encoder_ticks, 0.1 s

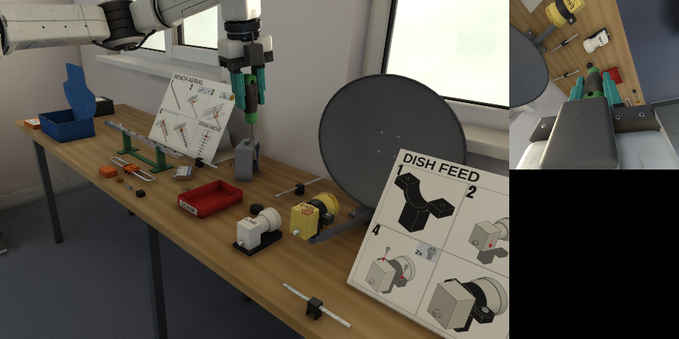R joints -8 88 72 87 -79 -105 39, 770 -307 354, 14 -2 -99, -89 43 -14, 33. Torso joints 387. Base. Camera 169 -772 526, 74 55 -39, 61 -79 2
1960,3051,2871,3043,1149,858,2488,33,387,0,0,2048

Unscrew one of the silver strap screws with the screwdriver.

2025,3071,2877,2931,1129,863,2834,0,387,0,0,2048
